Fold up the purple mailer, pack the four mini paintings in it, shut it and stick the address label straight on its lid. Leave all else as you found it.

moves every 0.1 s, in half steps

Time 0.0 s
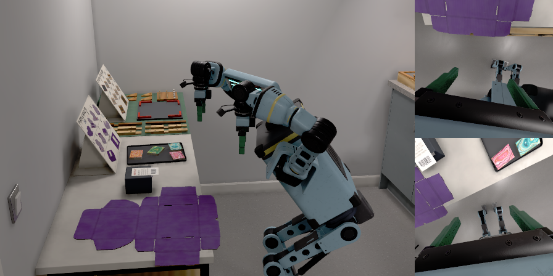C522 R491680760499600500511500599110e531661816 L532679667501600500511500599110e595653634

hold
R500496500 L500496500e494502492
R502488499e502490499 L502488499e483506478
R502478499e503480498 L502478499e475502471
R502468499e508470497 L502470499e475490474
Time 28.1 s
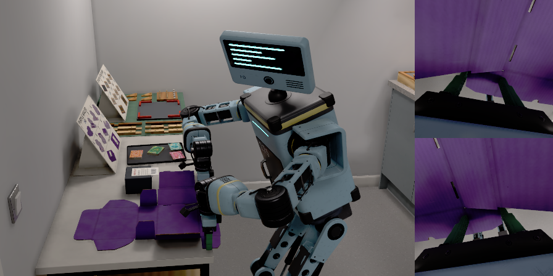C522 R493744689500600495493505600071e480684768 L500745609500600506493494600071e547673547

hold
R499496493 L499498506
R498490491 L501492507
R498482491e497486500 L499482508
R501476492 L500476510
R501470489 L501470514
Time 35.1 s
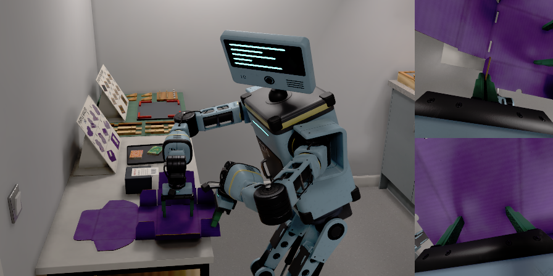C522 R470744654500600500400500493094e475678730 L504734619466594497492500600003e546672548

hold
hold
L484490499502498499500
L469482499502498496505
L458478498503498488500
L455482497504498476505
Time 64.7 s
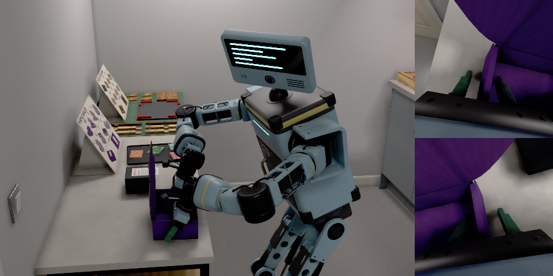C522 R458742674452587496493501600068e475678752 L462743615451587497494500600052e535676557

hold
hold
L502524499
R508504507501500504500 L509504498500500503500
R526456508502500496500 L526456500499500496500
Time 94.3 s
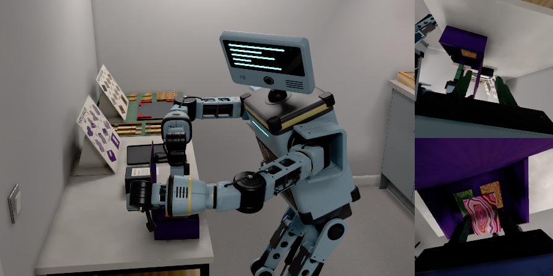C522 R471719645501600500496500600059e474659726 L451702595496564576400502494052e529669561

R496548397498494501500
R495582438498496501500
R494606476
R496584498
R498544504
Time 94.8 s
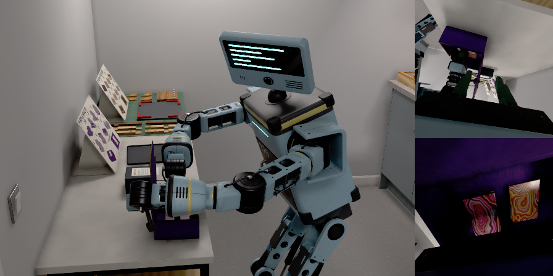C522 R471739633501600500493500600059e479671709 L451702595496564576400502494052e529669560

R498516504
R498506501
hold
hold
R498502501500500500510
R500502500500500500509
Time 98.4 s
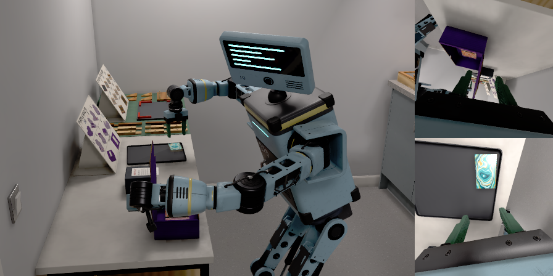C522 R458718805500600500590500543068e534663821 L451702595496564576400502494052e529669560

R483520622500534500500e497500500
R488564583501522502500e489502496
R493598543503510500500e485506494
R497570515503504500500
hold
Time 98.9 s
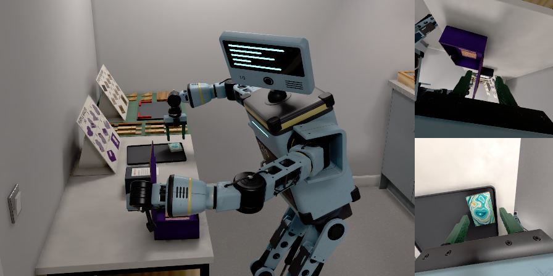C522 R456733824501600499597499525068e531664820 L451702595496564576400502494052e530669560

hold
hold
R495522494
R491544489500498500500
R494544492
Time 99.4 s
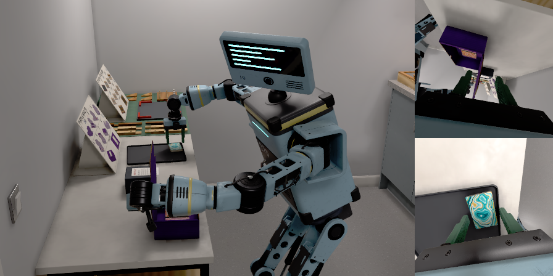C522 R455738823500600500597500525068e530665820 L451702595496564577400502494052e530669560

R499530496
R502516499
hold
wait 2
R500500500
R497498500
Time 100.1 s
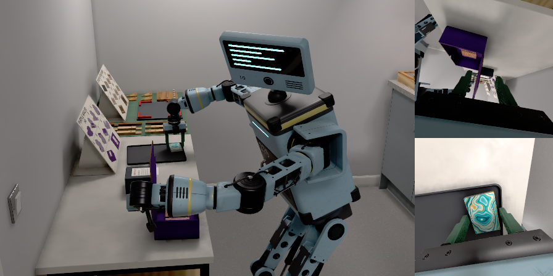C522 R455742823501600500597499526068e528665819 L451702595496564577400502494052e529669560

R490498497
R484498495
R481500495
R481502495
R489504496
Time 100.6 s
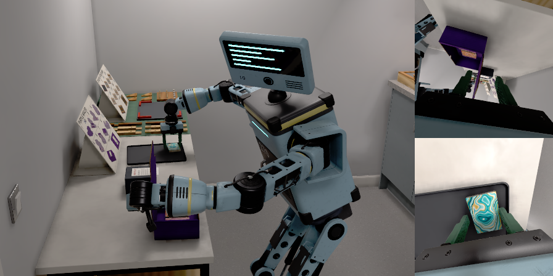C522 R451742822500600500597500526068e525666818 L451702595496564577400502494052e529669560

R496508498
R501506502
hold
hold
hold
R500500500500500500482
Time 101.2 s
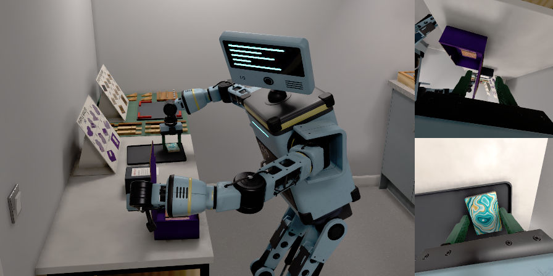C522 R450743821500600500597500526068e524666818 L451702595496564577400502494052e529669560

hold
hold
hold
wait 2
R500444500
R501392494
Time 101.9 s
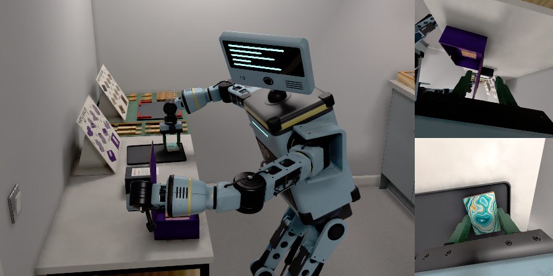C522 R450739821500600500597500526059e525665818 L451702595496564577400502494052e529669560

R505384468500494500500
R511406436500484500500
R513444403500474500500
R519480381499468498500
R522496369499464498500
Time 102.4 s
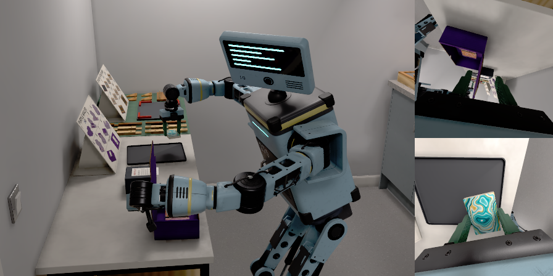C522 R453718802499600500591500542059e529663820 L451702595496564577400502494052e529669560

R524500368499464498500
R524500368499464498500
R522502366499462498500
R522502369499464498500e447496478
R522500369499464498500
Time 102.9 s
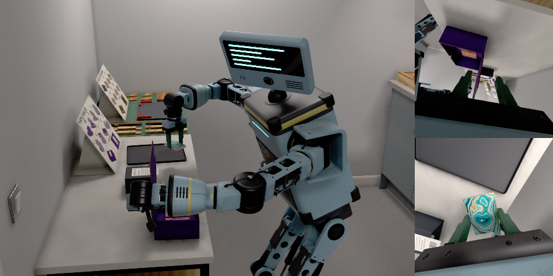C522 R460718766500600501571500571059e519663815 L451702595496564576400502494052e529669560

R522498372497464500500
R523502370499464498500
R522500369500464500500e419496441
R522500372500464500500e418492430
R523500373497466500500e421496422
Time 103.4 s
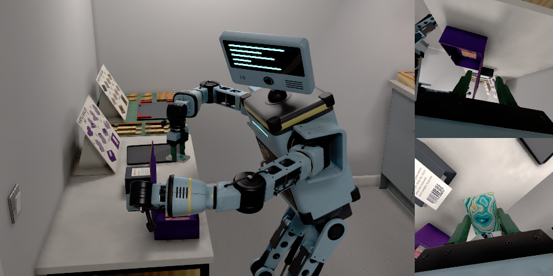C522 R466718733500600501545499589059e498662800 L451702595496564576400502494052e529669560

R523500373497466500500e423498408
R523500370499464498500e426498398
R521498370500464500500e432498390
R513500371498470501500e443500385
R505500369498474501500e454502379
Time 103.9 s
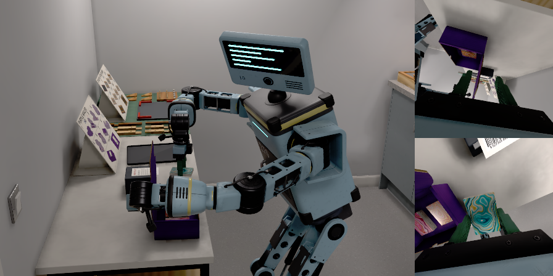C522 R472718694500600501511499599059e479662771 L451702595496564576400502494052e529669560

R498502370498478501500e464502376
R492506372497484500500e476504374
R489522379499486498500e486512381
R489544392498488501500
R491584433500492503500
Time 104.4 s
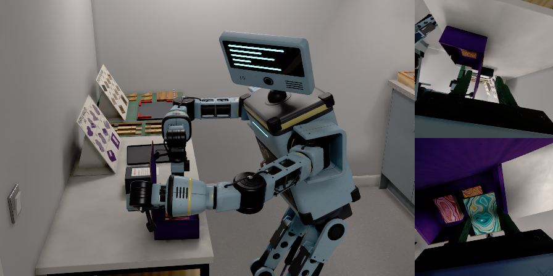C522 R471721663501600500495500600059e473665737 L451702595496564577400502494052e529669560

R494606476
R498586497
R498544504
R500516503
hold
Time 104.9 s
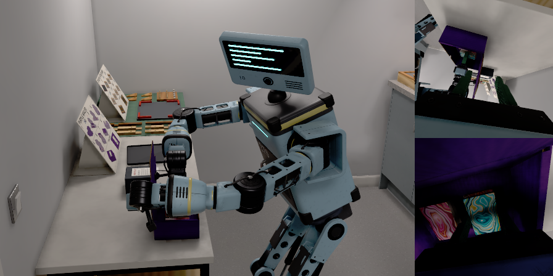C522 R470740657500600500493500600059e474674733 L451702595496564576400502494052e529669560

hold
hold
R500500500500500500500
hold
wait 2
R498502501500500500510 L500502548
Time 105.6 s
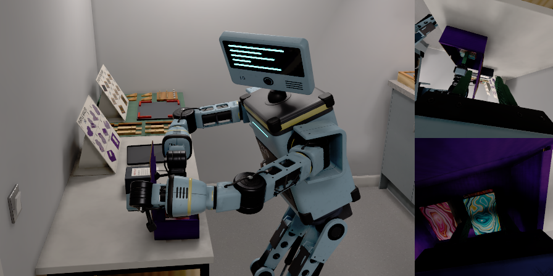C522 R470740656500600500493500600059e474674733 L451702595496564577400502494052e529669560

R498494501499500498509 L499504600
R500448503 L499504620498500501500
R499400506498498501500 L498502608500498503500e493502508
R500388526492484503500 L502502567
R502408549487466503500
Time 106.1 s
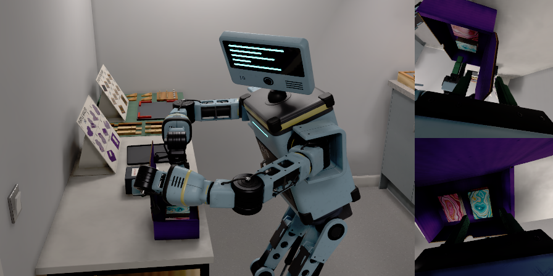C522 R470720661499600496484504599068e473666738 L451703621495564576400501493052e528671562

R504440570480452503500 L500500500
R503466582476444506500e516494625
R499478584476440508500e527502626
R496478576475442510500e538510620
R489482567473444514500e544514612
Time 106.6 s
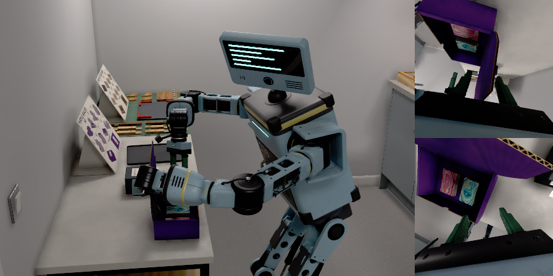C522 R470711682500596472435521573068e478665771 L451703621495564576400500493052e529671561

R480484556469446519500e549516599
R473486546468448520500e553518591
R466484541467450523500
R459486539466450524500
R450486534464452525500
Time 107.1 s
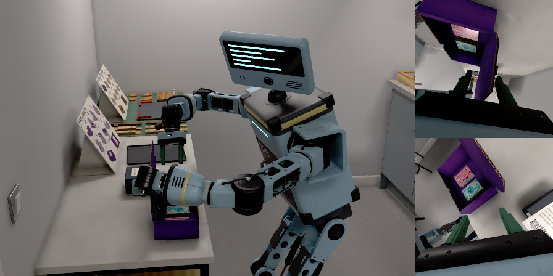C522 R461707694502582443406520526068e492670794 L451703620495564576400501493052e529671561

R425484521467458526500
R401486506470462526500
R384488491471468525500
R387490484476476521500e461522444
R430494488485488514500
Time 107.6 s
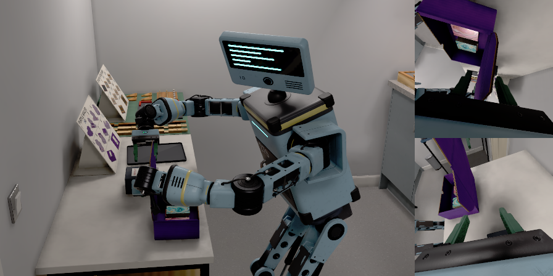C522 R433703694506565424400502493068e489676788 L450703620495564576400501493052e529671561

hold
hold
hold
hold
hold
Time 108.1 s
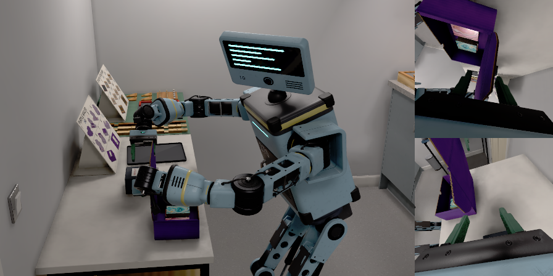C522 R433703693506564423400501493068e488677786 L451703620495564576400501493052e529671561

R500500500500500500484 L500500500500500500460
R500498500 L500500500500500500460
L500500500500500500460
L500500500500500500462
hold
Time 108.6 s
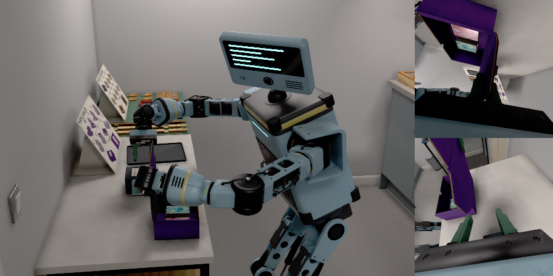C522 R433703694506564423400501493052e488677786 L451703620495564576400501493010e529671561

hold
hold
hold
R501500494
R502500480
R504500472
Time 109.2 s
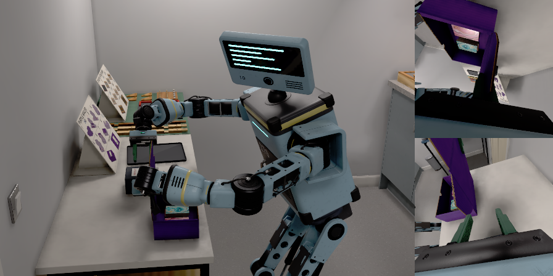C522 R433703691506564423400501493052e487677785 L451703620495564576400501493003e529671561

R504500469
R503500478
hold
hold
R500500500
hold
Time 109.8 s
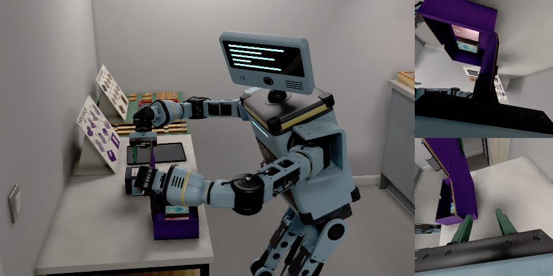C522 R434703687506564423400501493052e486677783 L451703620495564576400501493003e529671561

R504500499 L500504500
R510500497502498499500 L500510500
R524502494 L500512500
R541500491
R549500488
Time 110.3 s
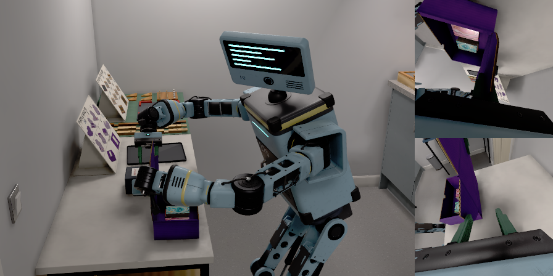C522 R441703686506565424400501493052e487677785 L451703620495564577400500494003e529671562

R548500478e508494514
R543500467e500494503
R535498457e493498491
R526500449e487502480
R514498443497500500500e481500469
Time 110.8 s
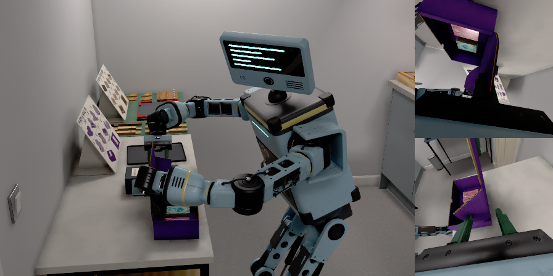C522 R451703676507565424400501492052e487677785 L451703620495564577400500494003e528671562

R506498442
R501500443
R498500456
R497500480
hold
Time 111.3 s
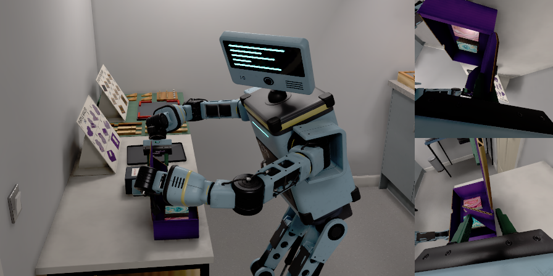C522 R451703666507564424400501492052e482677776 L451703620495564577400500493003e529671561

hold
R499500498
hold
R499500498500500500460
R494500499500500500460
R490500497500500500460
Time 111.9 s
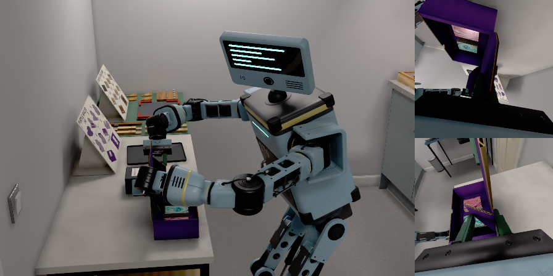C522 R451703666507564424400501492034e482677776 L451703620495564576400500493003e529671561

R486500495500500500490
R486502495500500500490
R490502497500500500480
hold
hold
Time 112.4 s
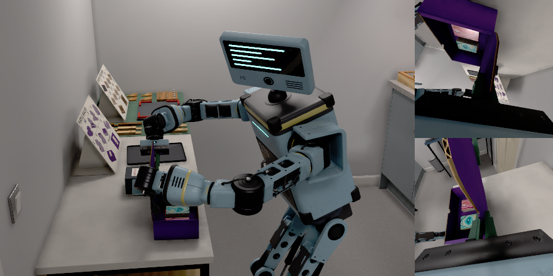C522 R448703665507564424400501492006e481677775 L451703620495564576400500494003e528671562

hold
L499500498500500500500
hold
hold
hold
R499506498 L500502500500500500519
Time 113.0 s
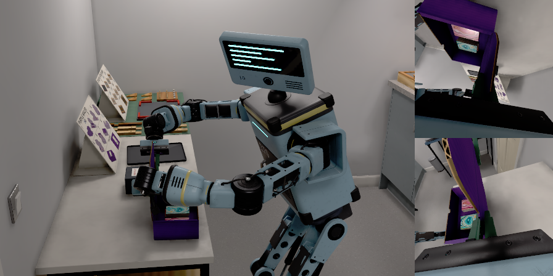C522 R448703665507564424400501491006e481677775 L451703620496564576400500494003e528671562

R499510498 L499502496
L502502470500498500500
L504502444
L506498432
L511492436
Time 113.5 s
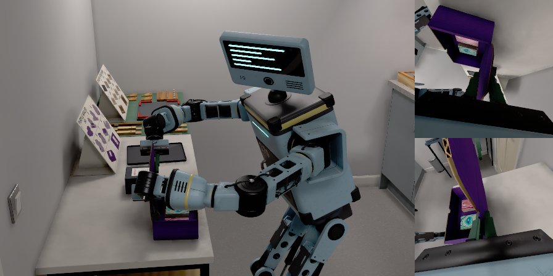C522 R448703665507564423400501492006e481678775 L451703612495564576400500493022e531671559

L530492457
L548496483
L553500512e545496463
L548500536
R496510501 L533500558
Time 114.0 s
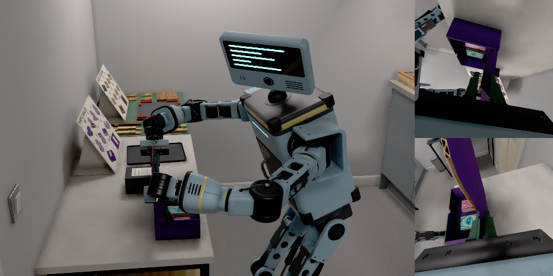C522 R449703665508564423401501490006e481678775 L463702608494564576400500492022e541671550

L516500566
L507500548
hold
L498500504
hold
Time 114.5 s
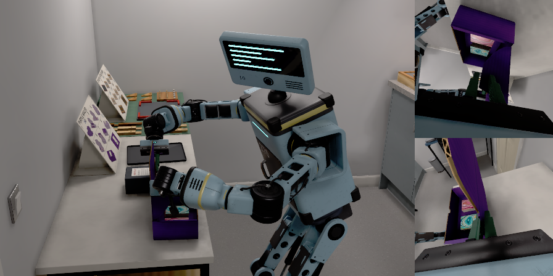C522 R448703665507563423400501492006e481678775 L465702617495564576400500493022e541671550

R502512499501502502500 L498502501500502503500
R510512500503502513500 L508510501498502514500
R520514500501502524500 L518516501498502527500
R526514500501502530500 L524520502499500531500
R526516500502500532500 L524522502499500531500
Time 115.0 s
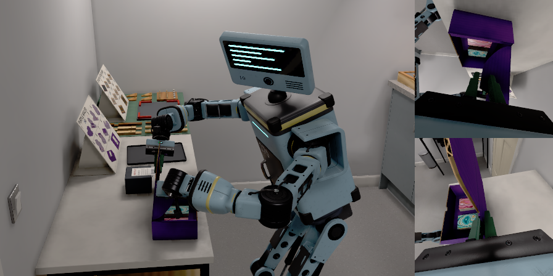C522 R452703665496563422401485493006e484677779 L469705617485564576402483494022e549674546

R524518499502500532500 L521522501499500531500
R523518500501500530500 L518524501499500531500
R523520500501500530500 L518526501499500531500
R523522500501500530500 L517526502499500531500
R523524500501500530500e510512510 L516528501496500531500e541508488
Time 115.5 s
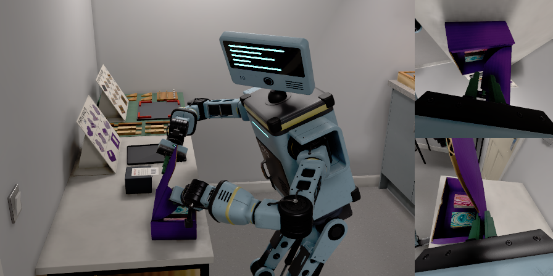C522 R458705666479558421409459493006e487679785 L474710617468558575410457495022e562679541

R523524500501500530500 L514528502496500531500
R521524501502500529500 L511530501499500531500
R518524501501500527500 L512524496499500528500
R516524501501500527500 L515478471498500517500
R516524501500500526500 L522430450498502504500
